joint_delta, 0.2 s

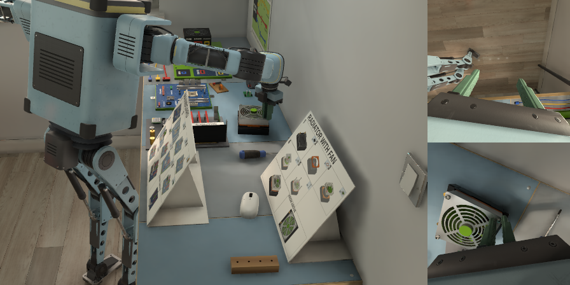R joints 90 66 -98 84 -95 68 -145, 465 -477 77, 0 -1 -100, -26 -96 0, 14. L joints 117 103 -96 141 -88 97 -28, 241 419 263, 0 1 -100, 91 41 1, 82. Torso joints 488. Base. Camera -1086 -1296 1021, 70 49 -53, 58 -81 2

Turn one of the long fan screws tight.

R496499506497501502289500 B500500500
